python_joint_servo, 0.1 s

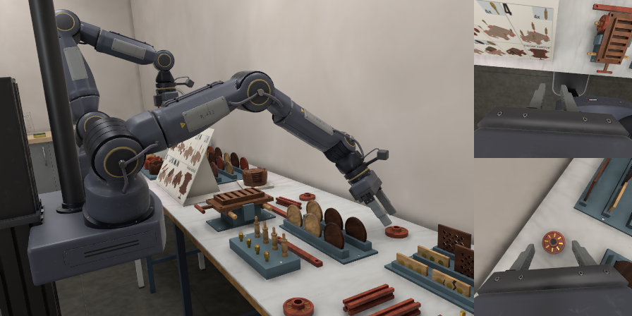R joints -3 74 -18 50 -46 43 83, 721 -318 51, 34 -46 -82, -81 -58 0, 76. L joints 3 -5 5 119 -21 68 10, 317 264 292, 0 0 -100, -1 -100 0, 30. Torso joints 563. Base. Camera -44 -1048 440, 41 89 -20, 90 -43 -8
right.servo_j([-0.057, 1.290, -0.313, 0.870, -0.809, 0.747, 1.457])
right.gripper.move(0.076)
left.servo_j([0.059, -0.092, 0.092, 2.075, -0.366, 1.192, 0.168])
left.gripper.move(0.030)
torso.move(0.563)
base.move(0.000, 0.000, 0.000)

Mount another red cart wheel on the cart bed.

right.servo_j([-0.009, 1.363, -0.305, 0.774, -0.799, 0.743, 1.424])
left.servo_j([0.059, -0.092, 0.092, 2.075, -0.366, 1.192, 0.169])
